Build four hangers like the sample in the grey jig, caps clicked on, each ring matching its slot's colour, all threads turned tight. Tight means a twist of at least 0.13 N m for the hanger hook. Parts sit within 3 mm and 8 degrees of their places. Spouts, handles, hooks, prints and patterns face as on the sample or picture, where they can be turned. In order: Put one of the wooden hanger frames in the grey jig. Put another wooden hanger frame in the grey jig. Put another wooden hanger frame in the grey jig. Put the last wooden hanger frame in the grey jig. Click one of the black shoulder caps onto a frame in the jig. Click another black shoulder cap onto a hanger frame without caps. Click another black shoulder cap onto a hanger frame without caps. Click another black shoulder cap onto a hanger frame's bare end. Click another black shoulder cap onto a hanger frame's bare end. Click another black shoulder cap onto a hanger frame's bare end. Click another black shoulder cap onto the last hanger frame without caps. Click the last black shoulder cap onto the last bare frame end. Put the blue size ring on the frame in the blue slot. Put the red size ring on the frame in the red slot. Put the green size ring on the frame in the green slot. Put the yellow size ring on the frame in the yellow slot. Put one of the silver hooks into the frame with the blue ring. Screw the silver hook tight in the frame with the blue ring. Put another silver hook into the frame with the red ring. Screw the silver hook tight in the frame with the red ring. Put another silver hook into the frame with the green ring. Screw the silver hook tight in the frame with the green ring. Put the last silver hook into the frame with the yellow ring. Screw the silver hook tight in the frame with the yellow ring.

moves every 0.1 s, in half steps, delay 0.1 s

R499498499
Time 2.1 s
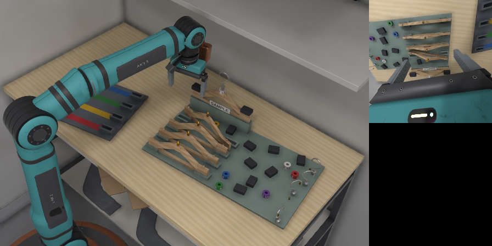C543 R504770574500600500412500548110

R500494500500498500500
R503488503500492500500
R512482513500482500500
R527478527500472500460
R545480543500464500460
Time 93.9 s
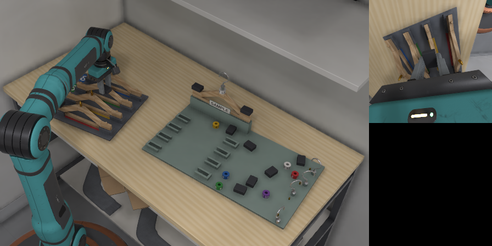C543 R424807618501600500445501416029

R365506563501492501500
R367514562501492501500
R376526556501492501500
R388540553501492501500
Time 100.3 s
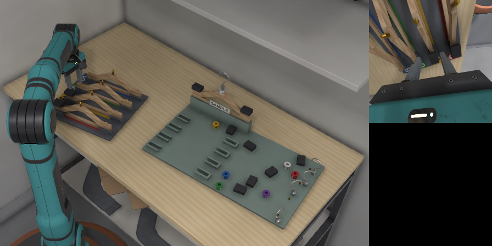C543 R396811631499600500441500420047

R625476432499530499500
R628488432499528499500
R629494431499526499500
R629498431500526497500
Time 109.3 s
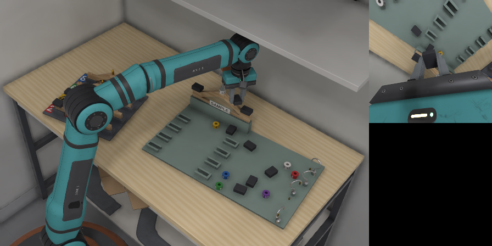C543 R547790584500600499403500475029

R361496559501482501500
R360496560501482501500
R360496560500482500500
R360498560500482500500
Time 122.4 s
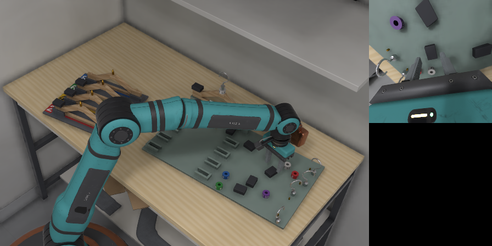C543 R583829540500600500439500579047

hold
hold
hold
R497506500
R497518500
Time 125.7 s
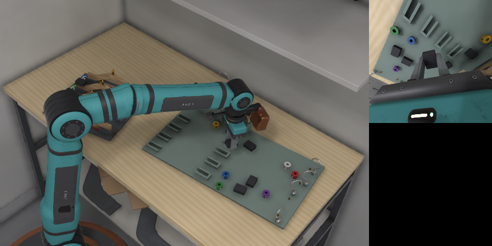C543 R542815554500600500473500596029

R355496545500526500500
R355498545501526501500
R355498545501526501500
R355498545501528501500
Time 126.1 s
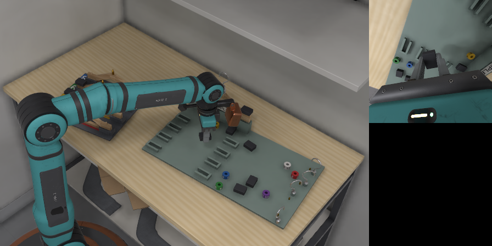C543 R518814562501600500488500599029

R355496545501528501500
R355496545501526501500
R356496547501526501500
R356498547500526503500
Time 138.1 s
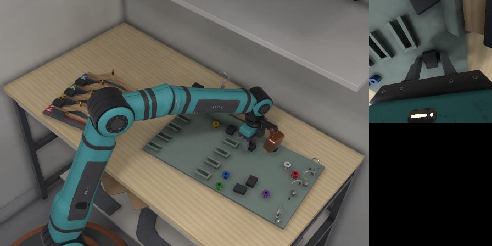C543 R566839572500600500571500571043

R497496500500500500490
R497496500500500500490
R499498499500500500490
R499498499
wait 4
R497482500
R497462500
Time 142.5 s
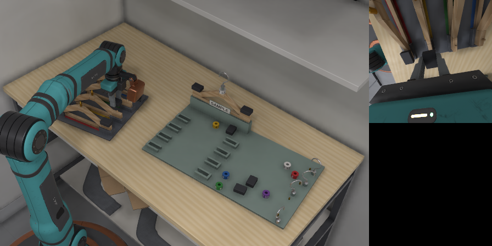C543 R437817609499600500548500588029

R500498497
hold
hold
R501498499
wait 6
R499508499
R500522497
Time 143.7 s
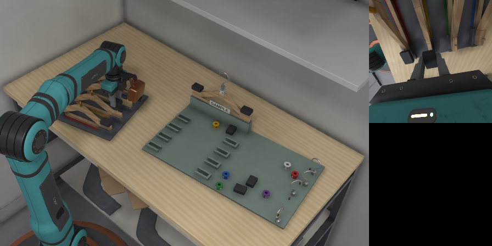C543 R437817609499600500548500588029

R500540497
R501550499
R501546499
R500538500
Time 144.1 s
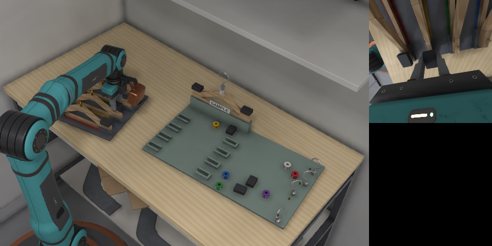C543 R437822609499600500548500588029

R499534499
R499534499501498499500
R499532499
R499534499
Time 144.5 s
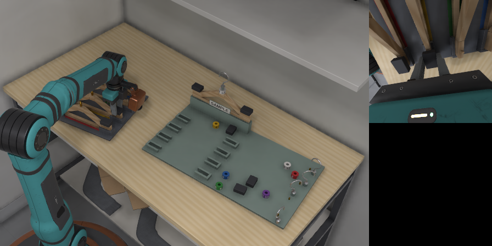C543 R437828609500600500548500588029

R499536499500500500500
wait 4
R499524499
R500512497
R500500497
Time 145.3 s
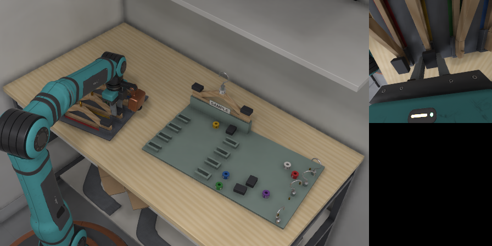C543 R437828609500600501547499588029

R500490497
R500488497
hold
hold
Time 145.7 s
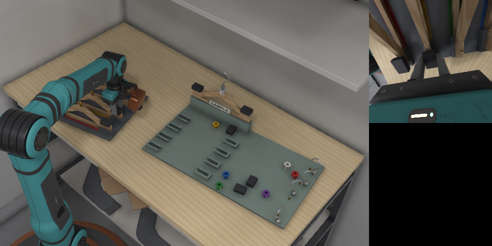C543 R437828609500600500547500588029

hold
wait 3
R499502499
R499506499
R499506499
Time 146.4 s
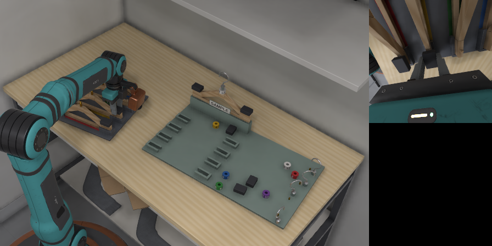C543 R437827609500600500547499588029

R499504499500500500518
hold
hold
hold
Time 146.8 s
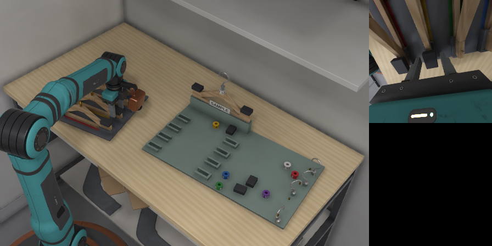C543 R437828609500600500547500588047

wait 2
R501484499
R503470497
R512460492500494500500
R525460483500486500500
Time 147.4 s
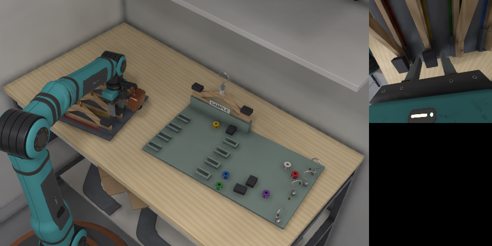C543 R437827609500600500547500588047

R556468463500476500500
R585476445500468500500
R610484430500462500500
R621488422500460500500
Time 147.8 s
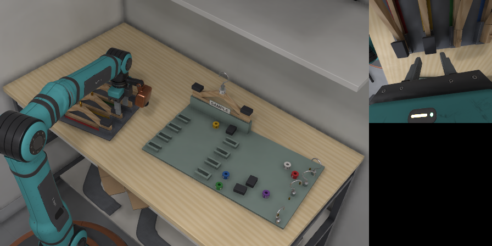C543 R445821604500600500537500593047

R624494420500458500500
R626496418499458499500
R627498417500458497500
R627498417500460497500
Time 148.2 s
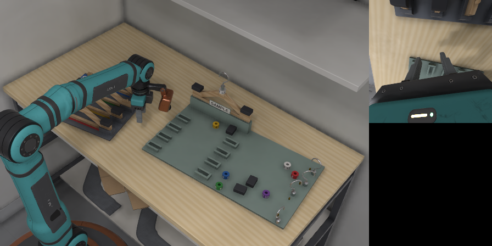C543 R464820592499600501515499599047

R627498417500460497500
R627498417499460499500
R628498418499458499500
R627500417499458499500
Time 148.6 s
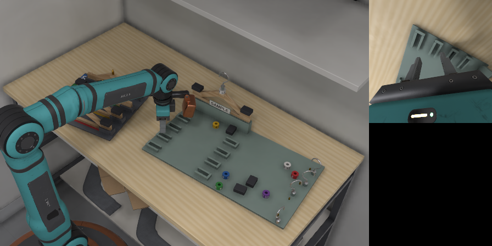C543 R485820578499600501492499600047

R627498417499458499500
R627500417499460499500
R627498417500460497500
R628500418500460497500
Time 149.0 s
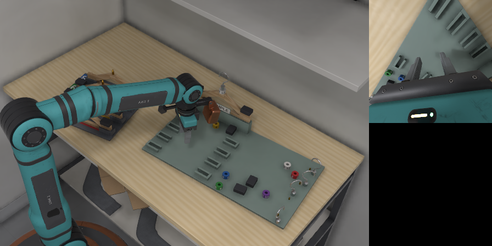C543 R506820565499600501469499595047

R628498418499458496500
R628500418497458497500
R627500417499458499500
R627500417499458499500
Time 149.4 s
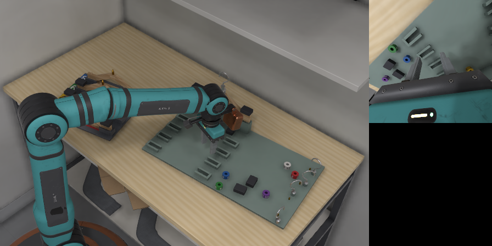C543 R527820552500600501447499585047

R626504418499458499500
R624510420499458499500
R618522425499456499500
R605532431499456499500
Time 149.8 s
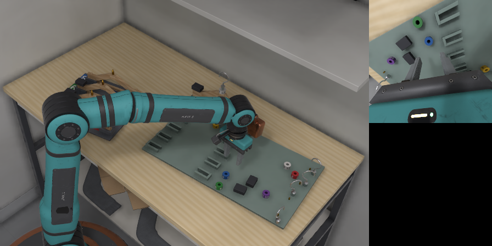C543 R548821538500600501429499570047

R576538450499464499500
R545536470499474499500
R519524485
hold
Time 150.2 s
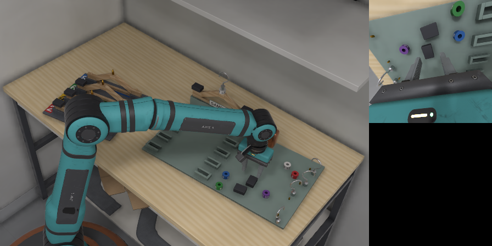C543 R562827529500600500415499553047

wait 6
R497496500
hold
hold
R497506500
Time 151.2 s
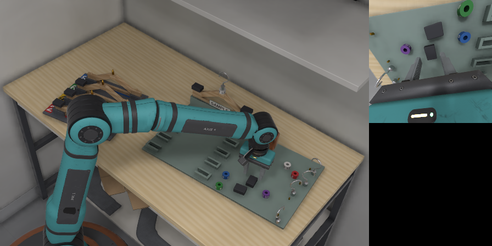C543 R563829529500600500414500551047

R497518500
R497534500
R497546500
R497546500
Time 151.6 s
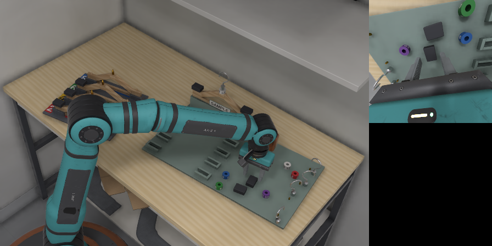C543 R563831529500600500414500551047

R497536500
R497520500
hold
hold
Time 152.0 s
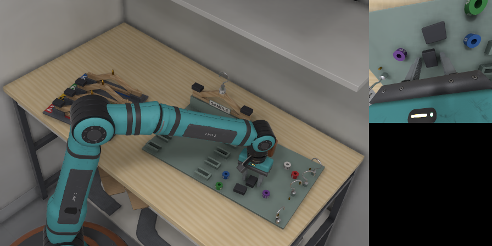C543 R563838529500600500414500551047

hold
R499498499500498500460
R499498499500498500460
R499498499500500500461
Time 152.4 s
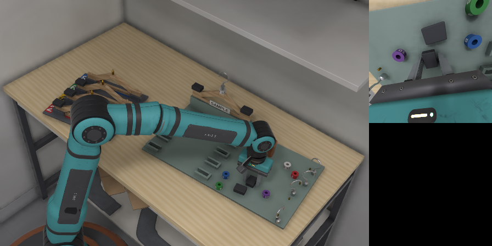C543 R563839529500600500414500551029

hold
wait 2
R497484500
R496466501
R491432505501510499500
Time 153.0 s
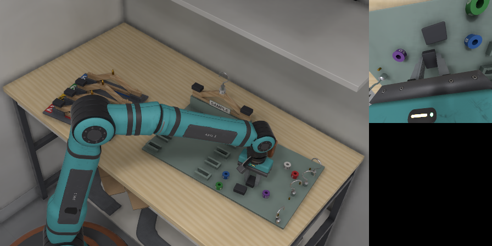C543 R563839529500600500414500551029

R481406512501522499500
R460394528500534500500
R438402545500542500500
R418420564500544500500
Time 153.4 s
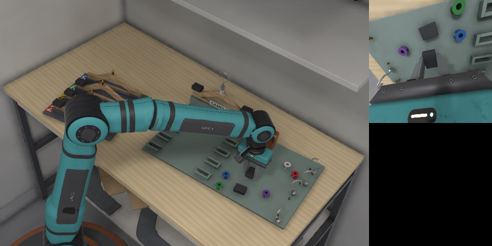C543 R561826531500600500419500559029

R403442577500544500500
R394462583500542500500
R390478587501540501500
R388488588501538501500
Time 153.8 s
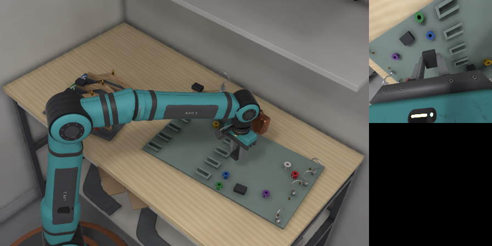C543 R547815542501600500437501577029

R388492588501536501500
R388496588501536501500
R388496588501536499500
R388498588501536499500
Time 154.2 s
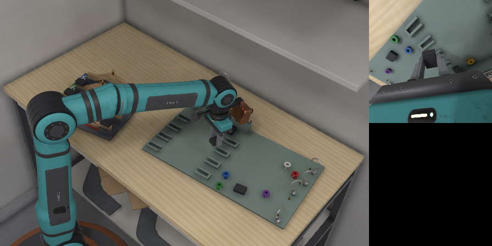C543 R529814557500600500454500589029

R385498588501536501500
R385498588501536501500
R385498588501536501500
R388498588501536501500
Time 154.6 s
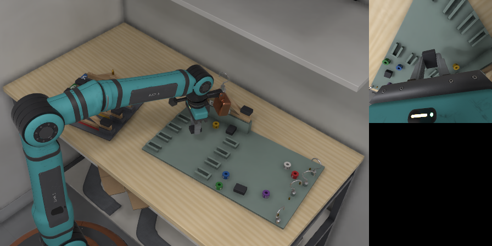C543 R511814572500600500474500597029

R388496588501534501500
R388498588501534501500
R387498589501536501500
R387496589501536501500
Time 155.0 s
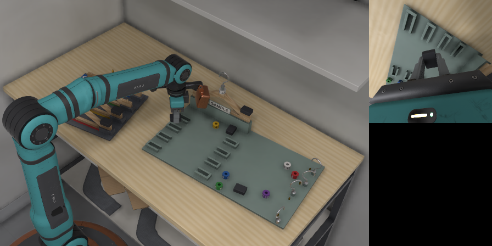C543 R493814587500600500494500600029

R387496589501536501500
R388498588501536501500
R390498590501536501500
R390500590501536501500
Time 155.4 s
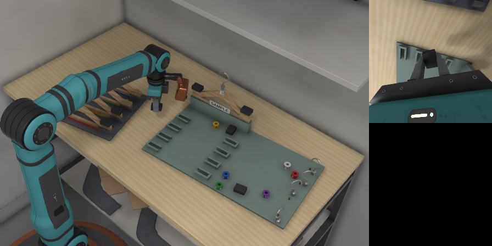C543 R474814602500600500514500599029

R390500590501536501500
R391502585501534501500
R400506580501532501500
R422510563500528500500
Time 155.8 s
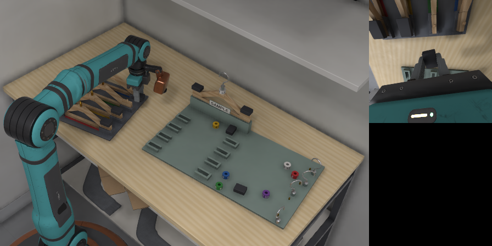C543 R457814616500600500534500594029

R446512544500520500500
R469508523501512501500
hold
hold
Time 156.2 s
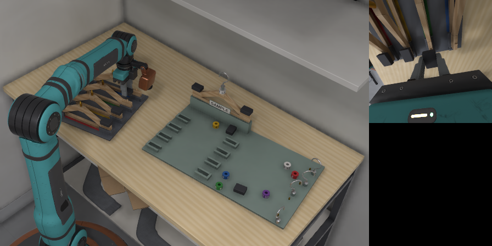C543 R446816625501600500546500589029

R500498500
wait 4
R501498499
hold
hold
R500498497
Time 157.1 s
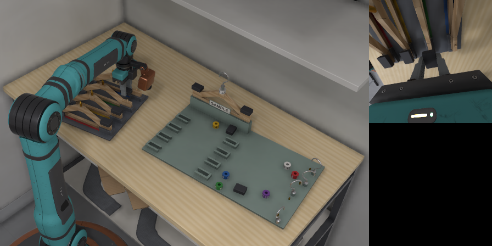C543 R446817626500600500547500588029

hold
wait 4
R500508497
R500520497
R501538499
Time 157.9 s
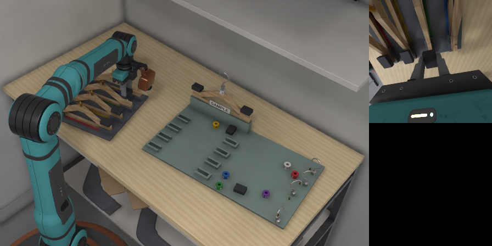C543 R446817625500600500547500588029

R501548499
R500546497
R499538499
R499534499
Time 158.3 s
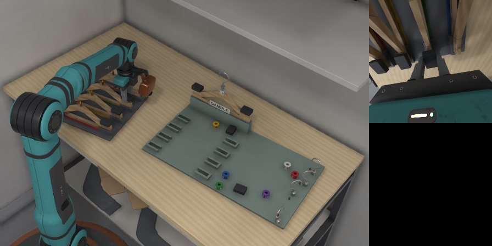C543 R446825625500600500547500588029

R499534499
R499534499
R500534497
R500536497
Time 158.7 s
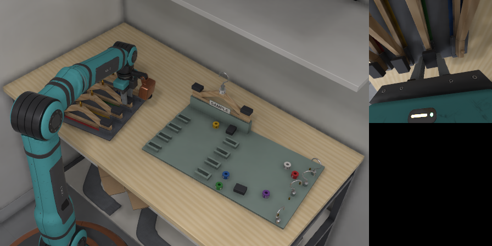C543 R446828625500600501547499588029

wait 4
R499524499
R499512499
R500500497
R500490497
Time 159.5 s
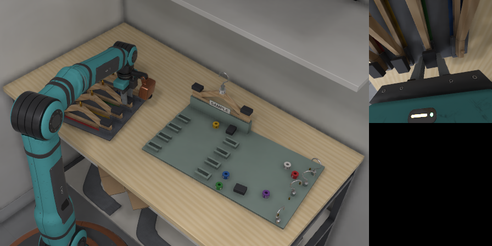C543 R446828625500600500547500588029

R500488497
hold
hold
hold
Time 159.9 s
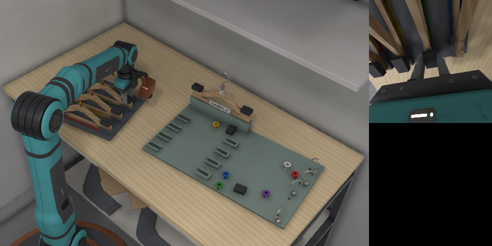C543 R446827625500600500547500588029

hold
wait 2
R499502499
R499506499
hold
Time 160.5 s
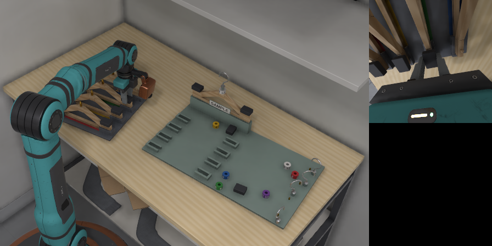C543 R446827625500600500547500588029

R500504497500500500518
R500500497
hold
hold
